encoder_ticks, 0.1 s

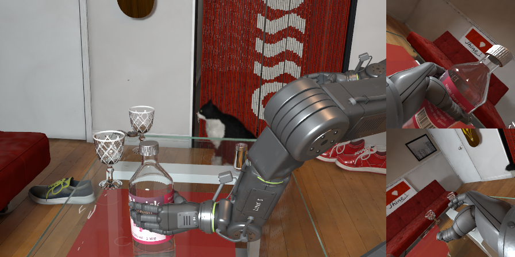R joints 114 56 -128 132 158 29 20, 482 -45 668, 13 97 -21, 99 -14 0, 63, tips 12 2 105, 20 77 105, 5 77 105, -9 34 55, -18 33 50. L joints -2 98 -56 112 143 75 55, 409 568 508, 100 3 -7, 3 -100 0, 81, tips 15 17 101, 18 -83 106, 3 -81 106, -10 -81 103, -23 -80 90. Torso joints 279. Camera -279 1041 933, 73 -62 -30, -64 -77 3
3347,2690,595,3554,3848,2376,2278,63,12,2,105,20,77,105,5,77,105,-9,34,55,-18,33,50,2027,3159,1411,3327,3675,2906,2674,81,15,17,101,18,-83,106,3,-81,106,-10,-81,103,-23,-80,90,279

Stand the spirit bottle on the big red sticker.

3345,2689,597,3550,3846,2374,2280,63,13,1,104,20,77,105,5,78,105,-9,34,55,-18,33,49,2028,3158,1412,3326,3677,2902,2676,71,12,-4,105,17,-64,108,4,-68,106,-10,-75,104,-24,-80,90,279
